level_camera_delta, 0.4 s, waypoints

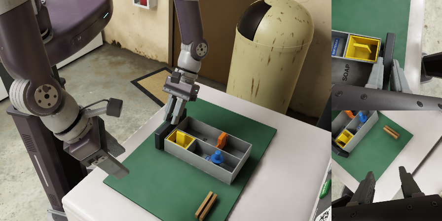R -98 479 406, 49 86 11, 24 -1 -97, 50. L 18 599 675, -30 84 -44, -81 2 58, 18. Camera 680, 0 64 77, 100 0 0

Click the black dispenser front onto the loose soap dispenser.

R499500500500500500500 L498511501500500499482
